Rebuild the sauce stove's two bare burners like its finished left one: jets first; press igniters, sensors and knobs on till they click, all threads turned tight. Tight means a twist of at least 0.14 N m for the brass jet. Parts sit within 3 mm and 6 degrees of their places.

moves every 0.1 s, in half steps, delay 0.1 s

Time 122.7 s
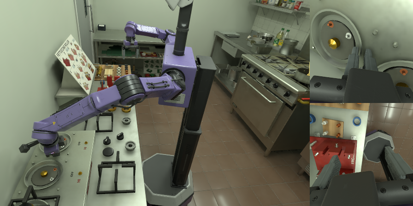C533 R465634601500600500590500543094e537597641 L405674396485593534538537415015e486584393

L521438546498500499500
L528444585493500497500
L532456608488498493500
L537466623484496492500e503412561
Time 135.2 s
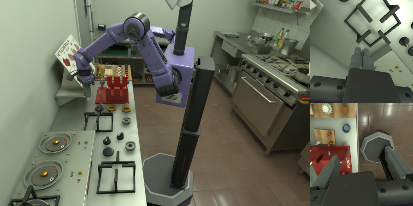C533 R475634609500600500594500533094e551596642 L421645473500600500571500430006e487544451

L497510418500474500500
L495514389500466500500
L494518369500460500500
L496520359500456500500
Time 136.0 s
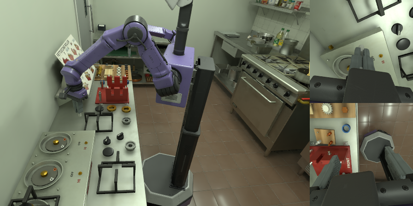C533 R475634609500600500594500533094e551597642 L419650439500600501592500460006e486545438

L493518354497454501500e485522449
L495518355497456501500e483526449
L494518357499456502500e481532448
L494518357500456500500
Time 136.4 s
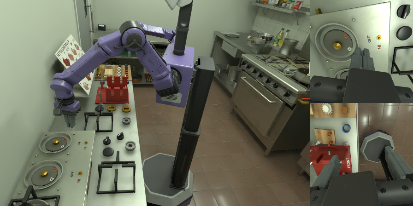C533 R475634609500600500594500533094e551596642 L418653412500600500599500488006e483550427

L493518356500454500500
L494520357498454499500
L494522363497454501500
L494522374497454501500
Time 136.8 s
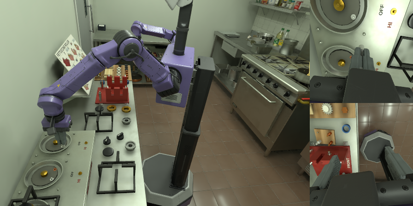C533 R475634609500600500594500533094e551597642 L416656391501600501599499511006e480556420

L496522387497458501500
L496524402499464502500
L496528421499476502500
L496530443500486500500
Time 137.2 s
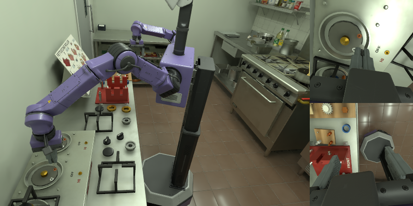C533 R475634609500600500594500533094e551597642 L416660371500600500594500535006e477565412

L498524467498494499500
hold
hold
hold
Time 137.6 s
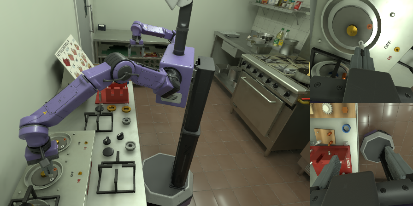C533 R475634609500600500594500533094e551597642 L415664364500600500591500541006e475571408

hold
hold
L500506500502500501500
L498512499
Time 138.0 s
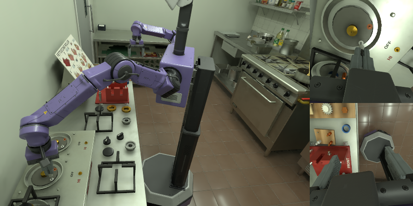C533 R475634609500600500594500533094e551597642 L415664364500600500591500541006e475571408

L500518500
L500520500
L499522502
L499522502
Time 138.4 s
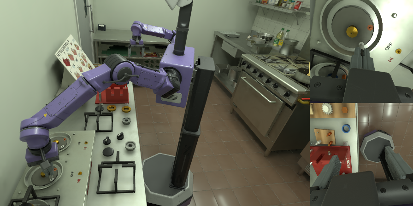C533 R475634609500600500594500533094e551597642 L415666364500600500591500541006e475572408

hold
L500508500
hold
hold
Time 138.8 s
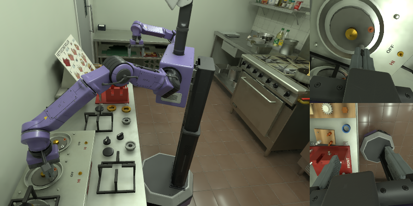C533 R475634609500600500594500533094e551597642 L415669364500600500591500541006e474574407

L500512500
L500522500
L500530500
L500538500
L500538500
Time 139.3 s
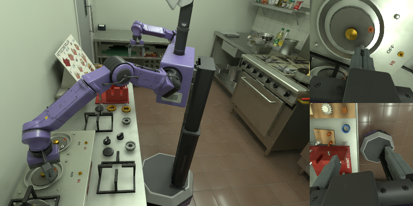C533 R476634610500600500594501533094e551596642 L415669364499600499591501541006e474574407

hold
hold
hold
hold
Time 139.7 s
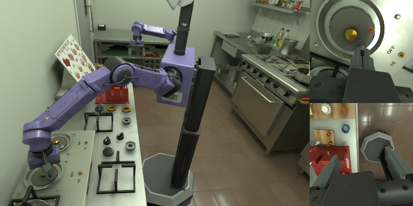C533 R476634610499600499594501533094e551597642 L415670364499600499591501541006e473575407

L501520498
L500508500
L500500500
L500494500
hold
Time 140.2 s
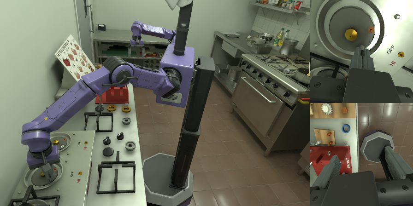C533 R475634609500600500594500533094e551597641 L415670364500600500591500541006e474574407

hold
hold
L500494500500500500514
hold
hold
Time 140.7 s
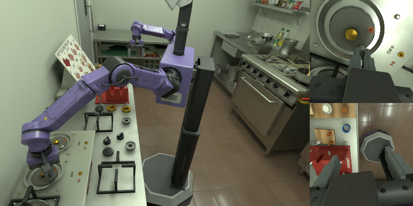C533 R475634609500600500594500533094e551596641 L414669364500600500591500541019e474574407

L502500501
hold
hold
hold
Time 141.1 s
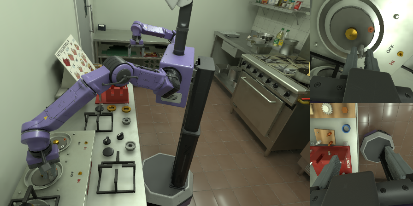C533 R475634609500600500594500533094e551596642 L415669364500600500591500541020e474574407

L500478500
L499454502e507476511
L500422511e516454521
L505402527500504500500e523438530
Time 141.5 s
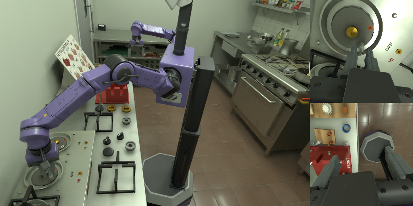C533 R475634609500600500594500533094e551596642 L415665364500600500591500541020e475572408

L511402560500506500500
L518418593500510500500
L521448619500512500500
L525474631500514500500
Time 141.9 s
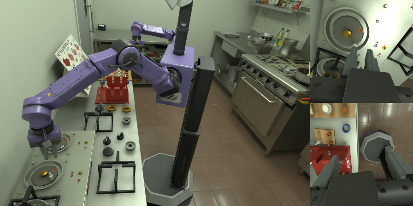C533 R475634609500600500594500533094e551596642 L417649377499600500593501537020e481557417

L525498638501514498500
L526510640501514498500
L525516642501514498500
L525518642501512498500e516466570
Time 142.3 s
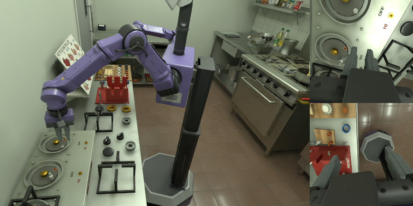C533 R475634609500600500594500533094e551596642 L421649396500600500595501530020e485550425

L525518642501512498500e514472571
L525518642503512499500e514476570
L526518640502512501500
L526518640502512501500
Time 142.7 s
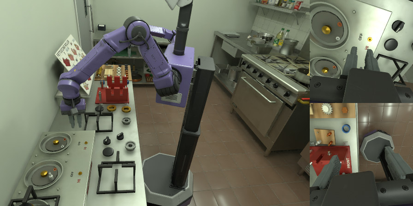C533 R475634609500600500594500533094e551596641 L425652423500600500597500523020e488543440

L525518638500512500500
L525516638501512498500
L524516633503512499500
L521514626503510499500
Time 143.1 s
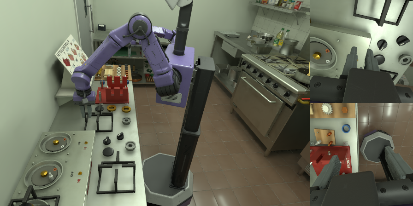C533 R475634609500600500594500533094e551596641 L429654443500600499599500517020e490542448

L519512601502508501500e507500550
L512510575502506501500e506502541
L509506544e502502524
Le499502508
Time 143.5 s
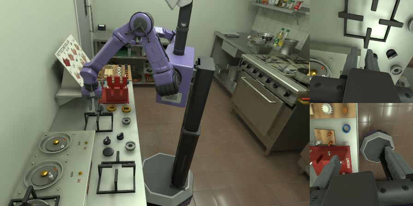C533 R475634609500600500594500533094e551596642 L432656459500600500599500512020e491542457

hold
hold
hold
hold
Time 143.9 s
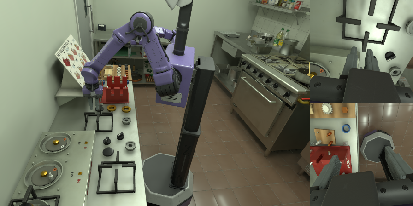C533 R475634609500600500594500533094e551596642 L433657461500600501599500512020e491542458

B500500496
B500500485
L500500500 B500500468
R501500503 L499500502 B500500451
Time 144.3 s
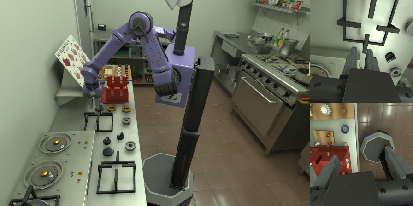C533 R477634611500600500595500531094e553596642 L431657463500600501600500509020e491542459

R505500504 L500498506498502499500 B500500438
B500500430
R504500501 B500500426
L502500501500500500500 B500500427
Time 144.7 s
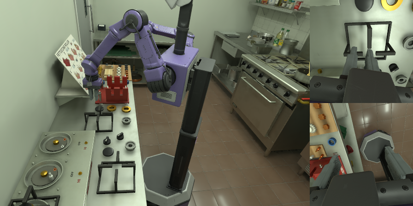C533 R498634623500600500599500513094e575597640 L426657487500600500600500491020e484542470

B500500432
B500500442
B500500455
R498500499 L499500497 B500500472
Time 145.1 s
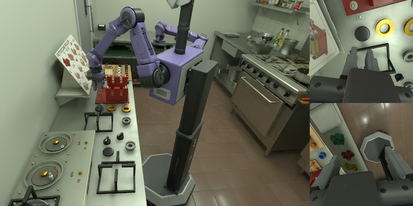C533 R522634632500600500600500494094e604597632 L425657512500600500596500472020e478542487

B500500488
R494500498 L498502493
L498502495
hold
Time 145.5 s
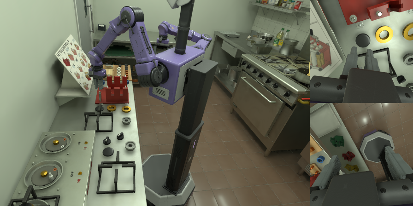C533 R525634633500600500600500491094e607597631 L425657515500600500595500469020e478542488

hold
R502500501
hold
hold
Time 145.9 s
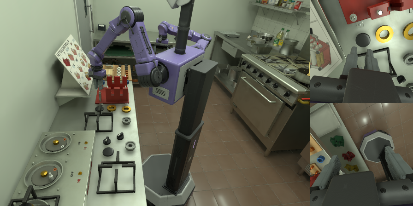C533 R525634633500600500600500492094e607596631 L425657514500600500595500470020e477542488

L499500502
L500494517500502500500
L500486539500504500500
L502476569500506500500
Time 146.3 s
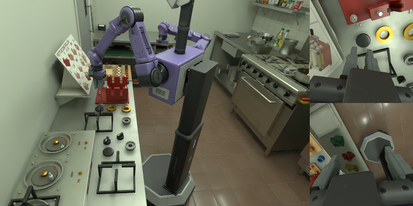C533 R524634632500600500600500492094e607596631 L425656517500600500595500469020e478542489

L502468595500510500500
L502462612500512500500
L503458623500512500500
L502456625500512500500
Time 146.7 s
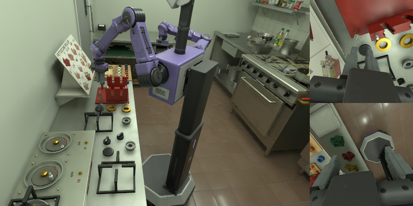C533 R524634632500600500600500492094e607596631 L425651531500600500593500464020e479543493

L503456627500512500500e490524537
L501456627502512501500
L501458627502512501500e474534535
L501460627502512501500e468542539
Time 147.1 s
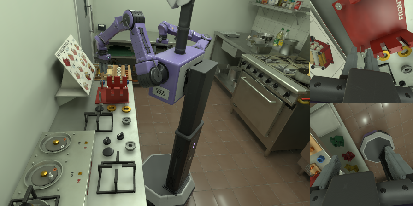C533 R524634632500600500600500492094e607596631 L426644552500600500591500458020e478547500

L502468629500514500500e465552547
L502486629500516500500e457568552
L502514625502516501500e451584556
L500552607503514499500e452594554
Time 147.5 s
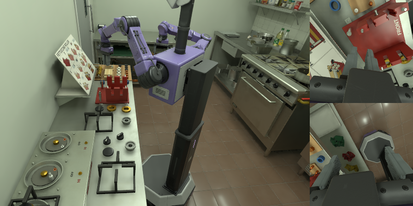C533 R525634632500600500600500492094e607596631 L426639574500600499587500450020e473555508

L499586583503512499500e456596548
L499612553502510501500e462588537
L499626530
L499628513502506501500
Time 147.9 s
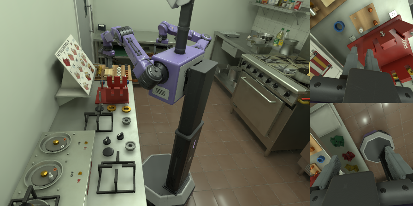C533 R524634633500600500600500492094e607596631 L426653587500600499583499444020e465571516

L501618503
L501598498502504501500
L501572498e483536504
L500542500e485524499
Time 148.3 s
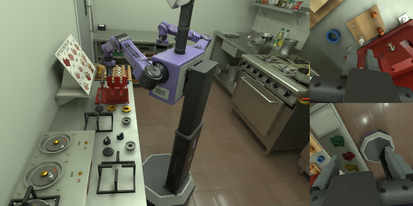C533 R524634632500600500600500492094e607597631 L427671588500600500582500442020e462582520

hold
L498506499500502500500
hold
hold
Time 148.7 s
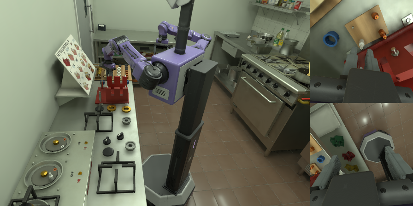C533 R524634632500600500600500492094e607597631 L426675588500600500581500442020e461585520

hold
L503516499
L503532499
L504546500
L502546501
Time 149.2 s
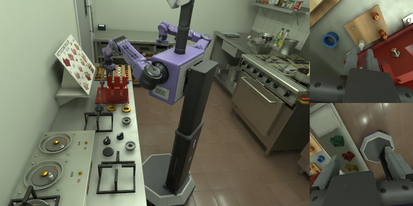C533 R524634632500600500600500492094e607597631 L427677588500600500581500442020e460586520

L500534500
hold
hold
hold
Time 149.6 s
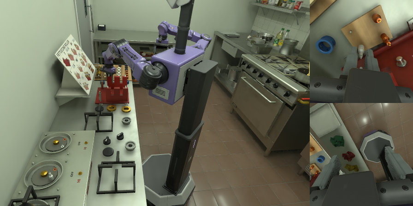C533 R524634633500600500600500492094e607597631 L427683588500600500581500441020e460590521

L500500500499500502481
hold
hold
hold
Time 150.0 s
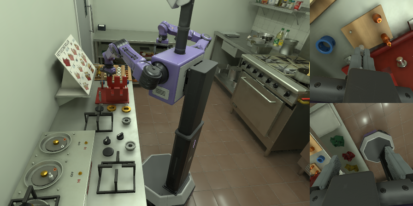C533 R524634632500600500600500492094e607597631 L427684588500600500581500441005e460590521

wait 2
L501478498500498500500
L501452498500496500500
L500414500500490500500
L501388498501484498500
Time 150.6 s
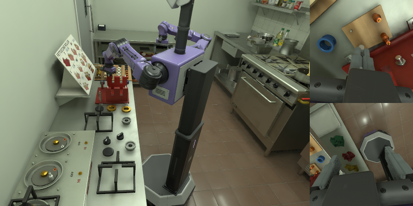C533 R524634633500600500600500492094e607597631 L427681588499600500582500442005e461588521

L500368496500478500500
L501362487501476498500
L499366468500472500500
L496376447498468499500
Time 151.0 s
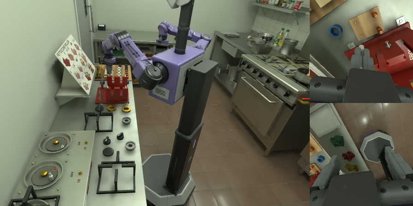C533 R524634632500600500600500492094e607596631 L427661588499600500587501451005e463576517

L495404430498462499500
L492430420499456497500
L492460409499452497500
L489478400498452499500
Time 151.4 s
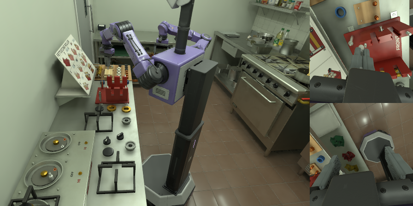C533 R525634632500600500600500492094e607597631 L426642576499600500596501473005e466559506

L489494389500450500500
L488504378500452500500
L489510372500450500500
L488514369498452499500
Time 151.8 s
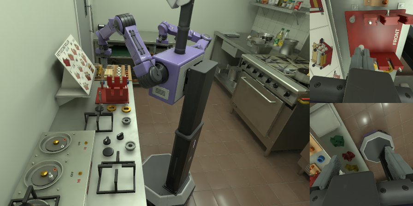C533 R524634633500600500600500492094e607597631 L424641561499600501600501498005e468551498

L488516369498452499500
L488516369498452499500
L488516369498452499500
L488514367500452500500
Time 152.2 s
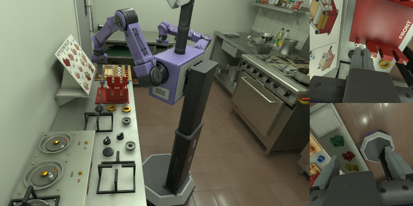C533 R524634632500600500600500492094e607597631 L422644539499600500597500526005e471544487

L488516367500452500500
L488516369500450500500
L488516369498450499500
L488516369498452499500
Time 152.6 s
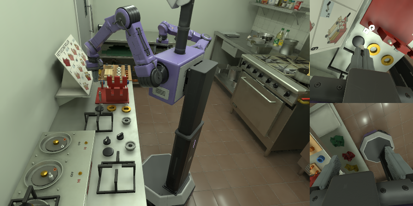C533 R524634632500600500600500492094e607597631 L419646517499600501586500551005e474540478

L488516369498452499500
L488514369498452499500
L488514369498452499500
L486514368500452500500
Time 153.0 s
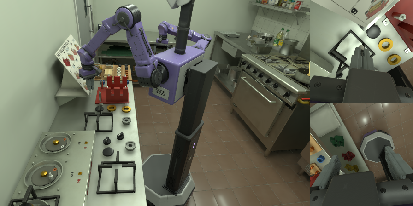C533 R524634632500600500600500492094e607597631 L417649495500600501568500573005e476539470

L488516369500452500500
L486516368499452502500
L488516369498452499500e489506485
L488516369498452499500e481508506
